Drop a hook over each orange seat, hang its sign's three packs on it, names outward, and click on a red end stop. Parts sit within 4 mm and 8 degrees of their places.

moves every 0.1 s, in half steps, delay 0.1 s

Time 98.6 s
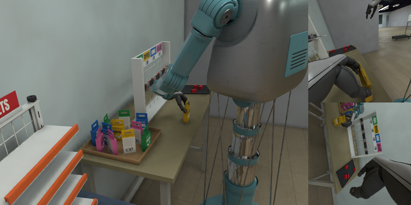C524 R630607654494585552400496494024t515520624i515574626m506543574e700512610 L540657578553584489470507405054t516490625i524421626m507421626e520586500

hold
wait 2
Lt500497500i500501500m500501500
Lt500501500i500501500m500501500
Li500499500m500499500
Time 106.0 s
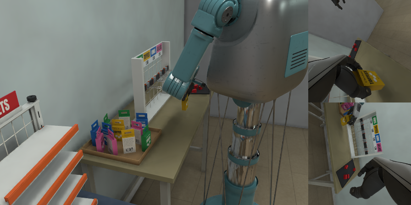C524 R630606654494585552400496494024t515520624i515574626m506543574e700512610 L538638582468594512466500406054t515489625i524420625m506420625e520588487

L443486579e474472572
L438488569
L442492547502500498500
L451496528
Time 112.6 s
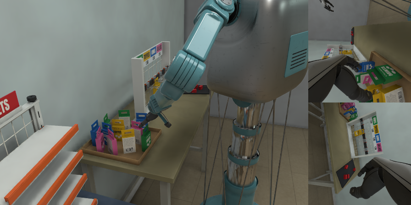C524 R630607654494585552400497494024t515520624i515574626m506543574e700512610 L487639509438574526462500408072t515497624i524410625m506410625e521556422

L500500500
L500502500
L500514500
L502530500
L502548500
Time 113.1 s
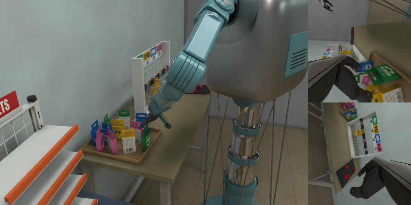C524 R630607654494585552400497494024t515520624i515574626m506543574e700512610 L487641509438574525462500407072t515497624i524410625m506410625e522557423

L500558500
L500558500
L500550500t500495500i500504500m500503500
L500540500t500495501i500503501m500501500
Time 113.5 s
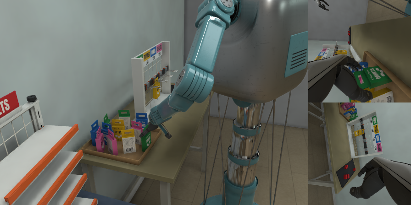C524 R630607654494585552400497494024t515520624i515574626m506543574e700512610 L487653509438574526462500407071t515497624i524410625m506410625e528566427

L502530500t500492501i500504501m500503500
L502516500t500499500i500501500m501500500
L500506500t500496500i500502500m500502500
Lt500501500i500500499m500502500
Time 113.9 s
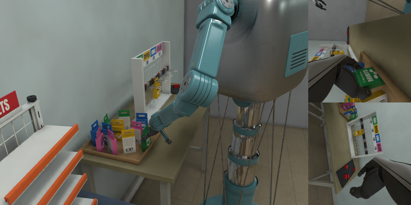C524 R630607654494585552400497494024t515520624i515574626m506543574e700512610 L487658509438574526462500407062t515491624i524414626m506412625e532572430

Lt500497500i500501500
Lt500495500i500502500m500503500
Lt500496500i500505500m500505500
Lt500496500i500505500m500505500
Lt500501500i501500500m500505500
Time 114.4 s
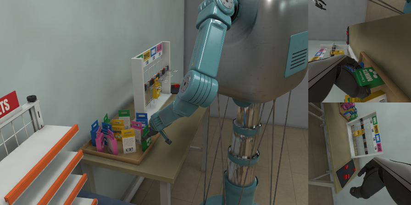C524 R630607654494585552400497494024t515520624i515574626m506543574e700512610 L487658509438574525462500407056t515487625i524416625m506416625e532572430

Lt500497500i500501500m500501500
Lt500494500
Li499502500
Li500503500m500502499
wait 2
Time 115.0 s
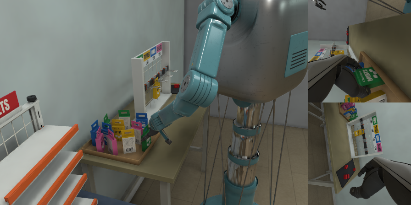C524 R630607654494585552400496494024t515520624i515574626m506543574e700512610 L487658509438574525462500407054t515487625i524417625m506417625e532572430

L498480500
L500454500
L504428502499498494500
L515414509499500490500
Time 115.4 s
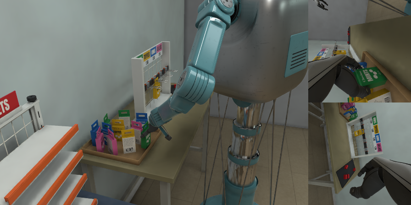C524 R630607654494585552400497494024t515520624i515574626m506543574e700512610 L487652509438575525462500407054t515487625i524418625m506417625e530568428

L539434536501500486500
L561466564501500486500
L561490584503498494500
L550502597504498502500
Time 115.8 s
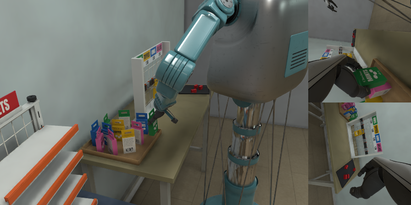C524 R630607654494585552400497494024t515520624i515574626m506543574e700512610 L497641518445580525463503407054t515487625i524418625m506417625e515557427

L541502606505498506500
L537492610505500510500
L535484609505500512500
L535478607505498510500
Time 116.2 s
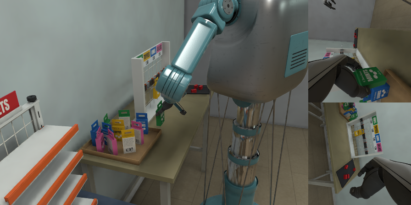C524 R630607654494585552400497494024t515520624i515574626m506543574e700512610 L505640540440575526464504407054t515487625i524418625m506417625e515570439

L537474606503498508500
L539476604499498506500
L537480604498500502500
L529486601496500498500
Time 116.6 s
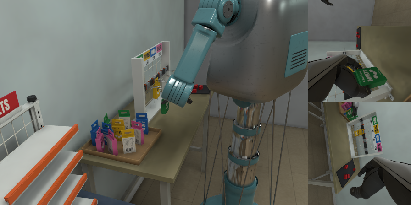C524 R630607654494585552400497494024t515520624i515574626m506543574e700512610 L513635563435572526466503406054t515487625i524418625m506417625e519583456

L501492576494500495500
L478496548494500495500
L478500522496500496500
L491500507
